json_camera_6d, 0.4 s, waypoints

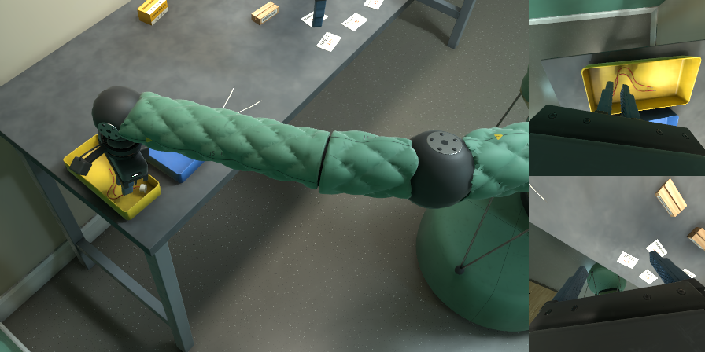R 104 -384 1215, -2 57 82, -19 -81 56, 110. L -269 15 1049, -18 56 81, -52 -75 41, 15. Camera 913, 2 -57 -82
{"right": {"position": [0.104, -0.384, 1.215], "rotation": [-0.981, 0.147, -0.125, -0.192, -0.807, 0.559], "gripper": 0.110}, "left": {"position": [-0.269, 0.015, 1.049], "rotation": [-0.833, 0.353, -0.426, -0.525, -0.748, 0.406], "gripper": 0.015}}

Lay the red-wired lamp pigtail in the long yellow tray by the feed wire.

{"right": {"position": [0.104, -0.384, 1.215], "rotation": [-0.981, 0.146, -0.126, -0.191, -0.807, 0.558], "gripper": 0.110}, "left": {"position": [-0.259, -0.029, 0.985], "rotation": [-0.829, 0.358, -0.430, -0.532, -0.744, 0.404], "gripper": 0.015}}
